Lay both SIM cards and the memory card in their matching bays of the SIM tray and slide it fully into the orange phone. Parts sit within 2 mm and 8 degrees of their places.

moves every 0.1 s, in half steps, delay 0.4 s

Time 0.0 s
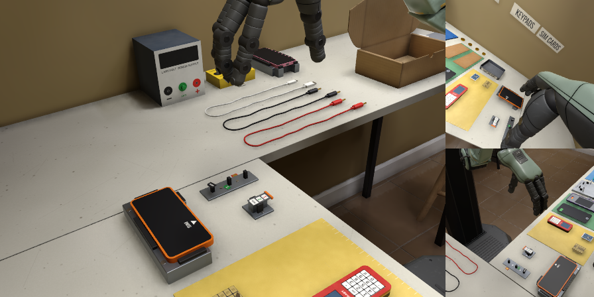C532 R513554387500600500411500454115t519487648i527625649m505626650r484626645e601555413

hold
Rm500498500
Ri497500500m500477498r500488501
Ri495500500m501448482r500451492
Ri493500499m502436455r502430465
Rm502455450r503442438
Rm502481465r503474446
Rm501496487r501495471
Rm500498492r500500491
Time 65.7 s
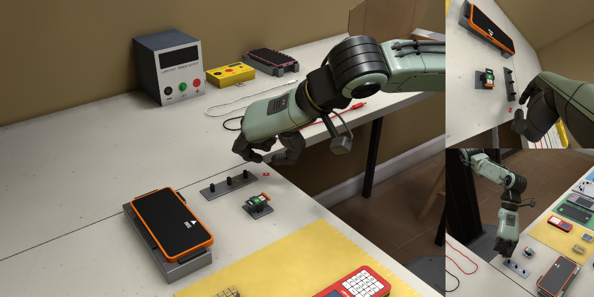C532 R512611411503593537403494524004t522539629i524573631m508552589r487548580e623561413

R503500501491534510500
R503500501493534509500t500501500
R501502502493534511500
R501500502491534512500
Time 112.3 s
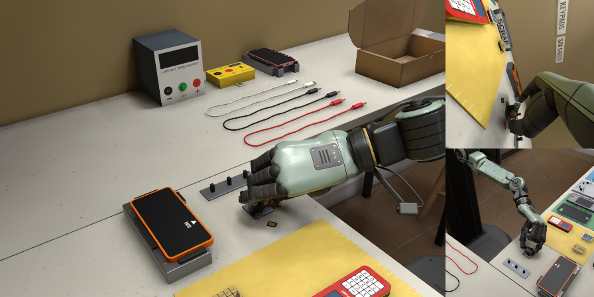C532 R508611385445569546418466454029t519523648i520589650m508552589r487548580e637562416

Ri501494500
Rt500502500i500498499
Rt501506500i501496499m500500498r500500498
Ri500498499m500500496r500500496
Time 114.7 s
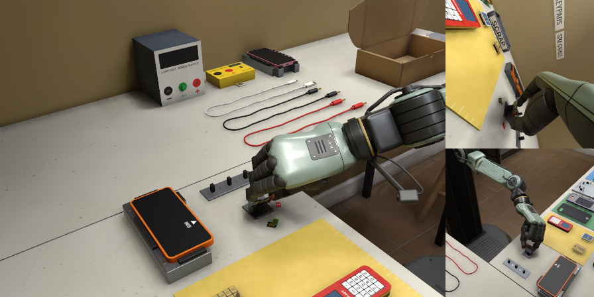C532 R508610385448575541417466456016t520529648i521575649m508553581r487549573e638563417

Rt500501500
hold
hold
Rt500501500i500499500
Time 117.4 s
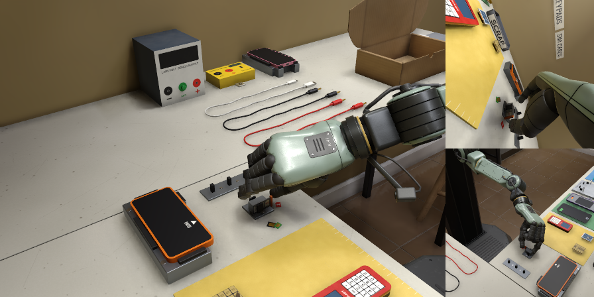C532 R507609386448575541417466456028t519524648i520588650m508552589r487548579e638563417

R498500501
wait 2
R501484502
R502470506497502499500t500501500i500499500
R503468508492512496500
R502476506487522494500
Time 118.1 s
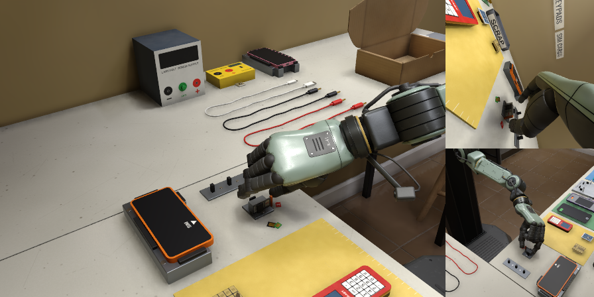C532 R507609386448575541417466456028t519524648i520588650m508552589r487548579e638563417

R499488503482528492500t500502500i500497499
R499498503482530492500t501506500i501493499m500500497r500500497
R501502504482530492500t500499500i499500500m500500501r500500501
R501500504480530492500t500502500i500498500m500501500r500501500
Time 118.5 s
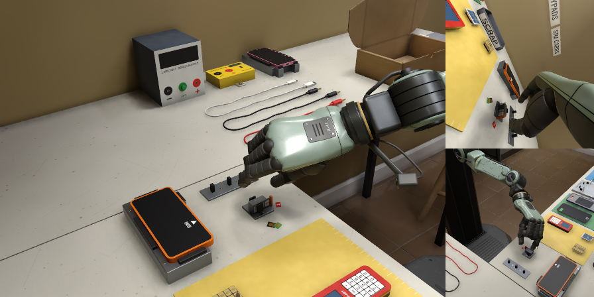C532 R508604387452578541414466463027t519524648i520588650m508552589r487548579e638563417

R500500504479530490500t500499500i500502500m500500502r500500502
R500500504481530490500i500499500
R500500504482530492500t500501500i500499500
R500500504481530494500t500505499i500495499m500500497r500500497
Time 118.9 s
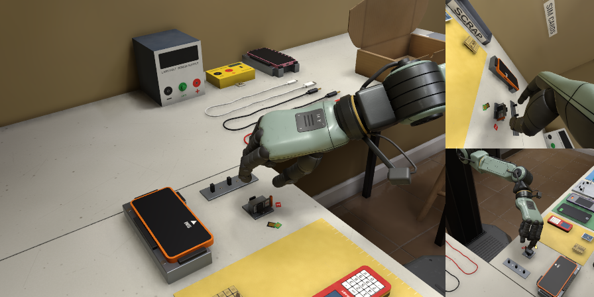C532 R508603388464585539407467485021t520528648i520584649m508552588r487548578e633562414

R502502506480530497500t500501500i500499500m500501500r500500499
R502500506480530499500t500502500i500499500
R502502506480530499500t500498501i500502501r500500502
R502502506478530499500t500499500i499500500m500500501r500500501
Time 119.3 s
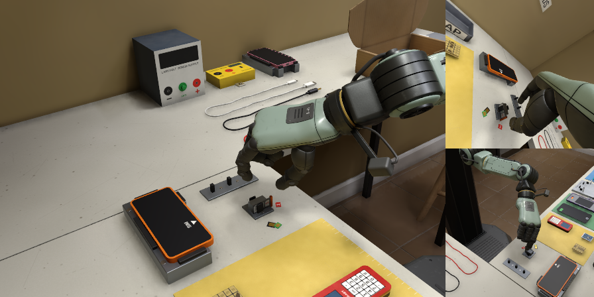C532 R509604388479593530405474515022t520527648i520585650m508552589r487548580e627562411

R504502505479530501500t500504499i500495499m500500499r500500499
R505502507480530503500t500502500i500498500m500500501r500500501
R505502507481530505500t500502500i500499500m499500500r499500500
R505502507481530505500t500504500i500496500m500500498r500500498
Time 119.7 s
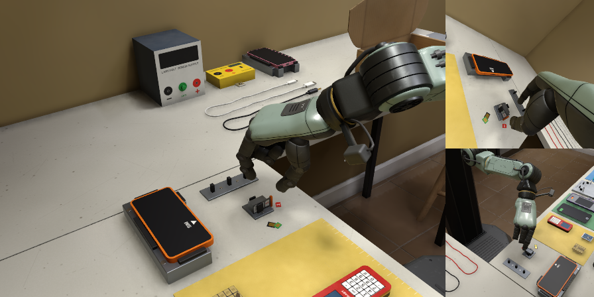C532 R510604389486597519411479541021t520529648i520584650m508553589r487548579e624561409

R505502507481530505500t500500501i500499500m500500501r501500500
R504502505481530507500t500501500i500498500m500500501r501500500
R504502505481530507500t500499500i500501500r500500502
R506504504481528505500t500502500i500499500r499500500
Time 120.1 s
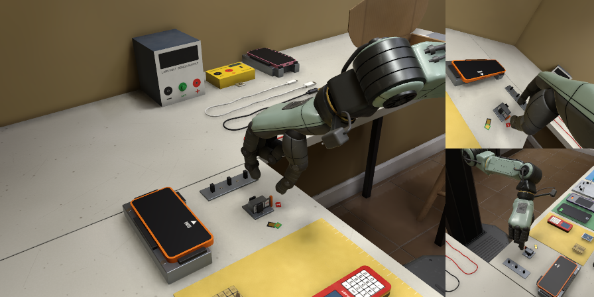C532 R511605390485599506424485563017t520531648i520582650m508552589r486548580e622561409

R504502505482526504500t500506499i500495499m500500497r499500498
R504502505487522505500t500499500i500501500m500500501r500500501
R503500501492512503500t500502500i500498500m500500501r501500500
Rt500497501i500501501r500500501
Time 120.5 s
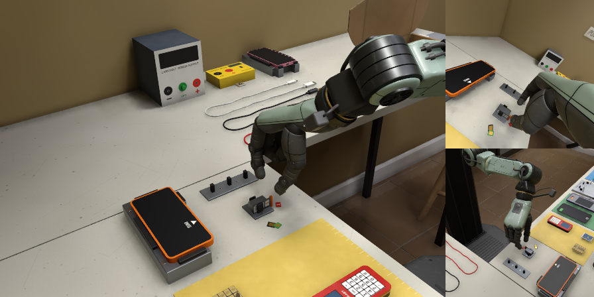C532 R512606391480598495442492581015t520532648i520580650m508552589r487548580e621561409

R500500500
hold
hold
hold
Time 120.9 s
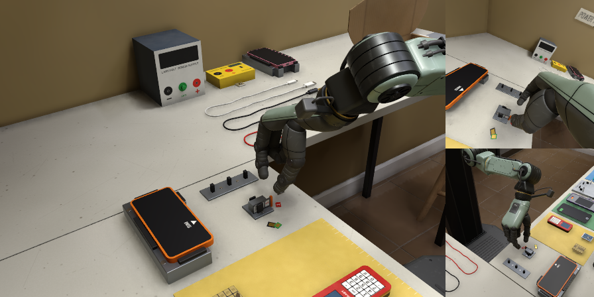C532 R512606391476597490453498588012t520535648i521579650m508552589r487548579e621561409

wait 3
R491510493
R484520485
R484522485
R488522491
R494520500
R497514503
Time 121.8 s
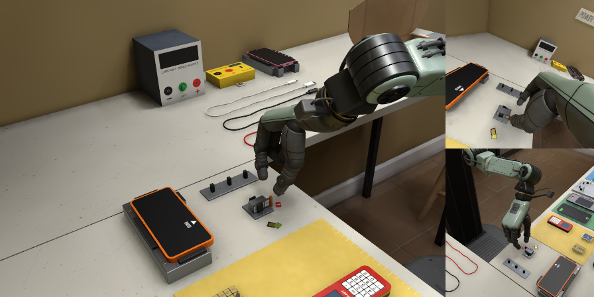C532 R511607391477597490453498588014t520533649i521579650m508552589r486548579e620560408

R498508505
R496502508
R496500508
R500500506
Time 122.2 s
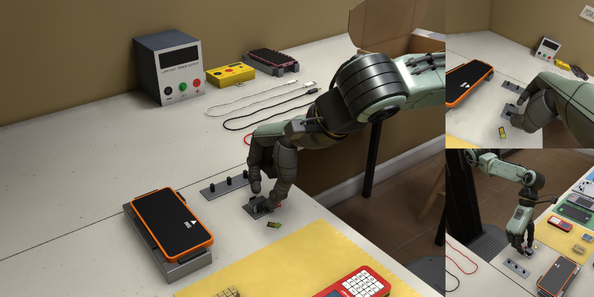C532 R509612389477597490453498588014t520533649i521579650m508552589r486548579e618560407

R505500507
R507500506t500502499
R507500506
R507500506t499503499
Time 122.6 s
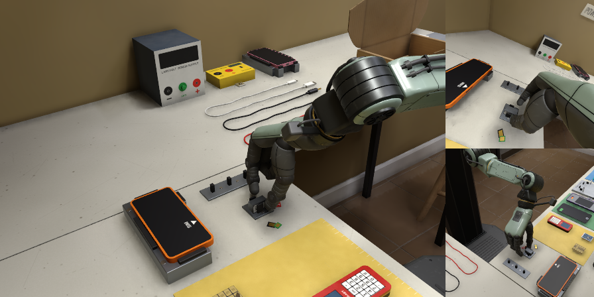C532 R508613390477597490453498588016t519531649i521579650m508552589r486548579e618560407

R507500506t499504499
R508500504
R508500497
R507500491t500504500
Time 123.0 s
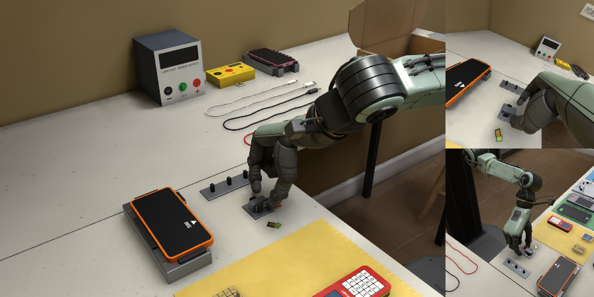C532 R509613391477597490452498588016t520531649i521579650m508552589r486548579e619560408

R508500486
R507500485t500499501
R505500490t500498500
hold
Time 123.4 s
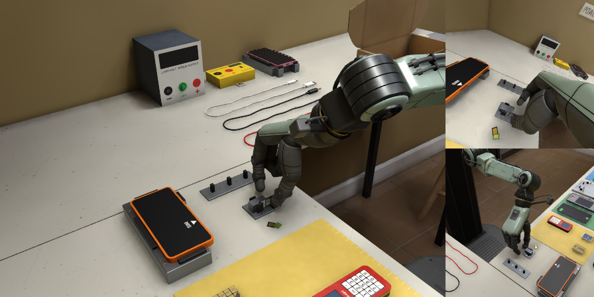C532 R511613392477597490453498588014t519533648i521579650m508552589r486548579e620560409

hold
hold
hold
hold
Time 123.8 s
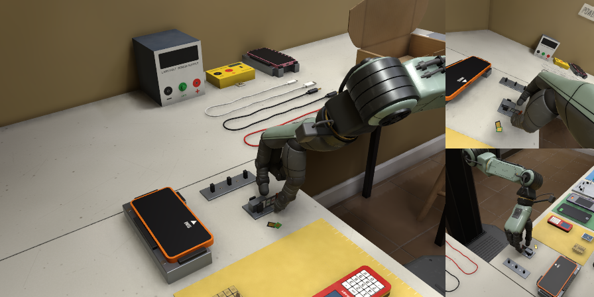C532 R512613389477597490453498588013t519534649i521579650m508552589r486548579e621560408

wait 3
R501498497
hold
R501500497
hold
hold
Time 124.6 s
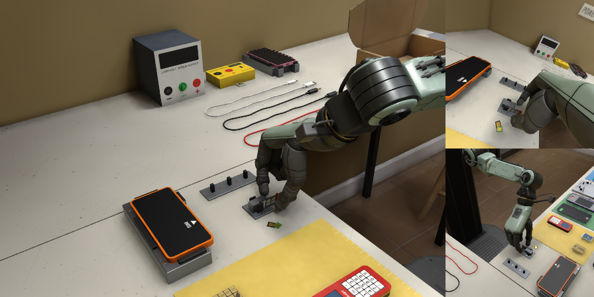C532 R512613389477597490453498588014t519533648i521579650m508552589r486548579e621560408

hold
Rt500503500i500496500
Rt500504500i500495500
Rt500504500i500494500
Rt500504500i500494500
Ri501494500
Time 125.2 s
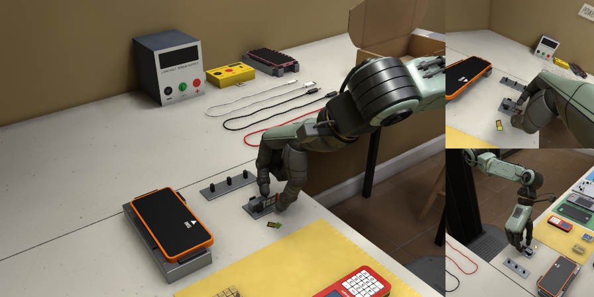C532 R512613388477597490453498588014t519533648i521579650m508552589r486548579e621560408

Rt500503500i501494500
Rt500504500i501494500
Ri500494500
Rt500504500i500494499
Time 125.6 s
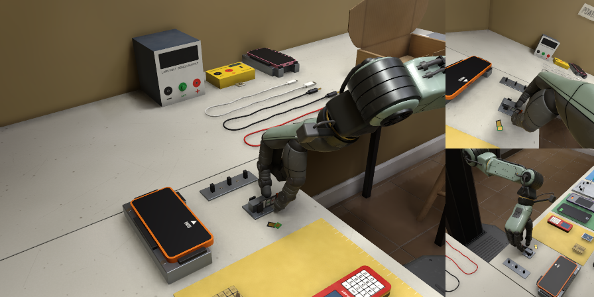C532 R512613388477597490453498588006t519538648i521573650m508552589r486548579e621560408

Rt500504500i500496499
Rt500504500i500498500
Rt500501500
Rt501502499i501496499m500500498r500500498
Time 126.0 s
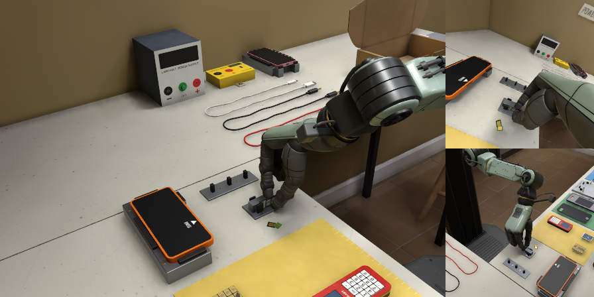C532 R512613388477597490453498588000t519542648i522566651m508552589r486548579e621560408

Rt500501499m500500496r500500497
Rt500503499i501495498r500500496
R500498500t500504499m500500496
R500492500m500500497r500501497
